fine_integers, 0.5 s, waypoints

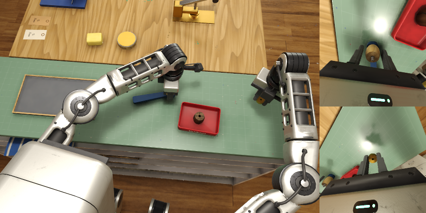R 561 -362 96, 0 0 -100, -35 -94 0, 23. L 546 -59 36, 0 0 -100, -98 -19 0, 52. Base. Camera 140 -127 843, 38 10 -92, 26 -97 0
56134,-36201,9582,-30890,5556,8,2276,54639,-5900,3566,-24229,19966,26,5184,0,0,0

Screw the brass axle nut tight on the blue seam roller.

56123,-36200,9578,-30891,5554,7,0,54227,-5007,9508,-24604,19759,-593,5484,3,0,0
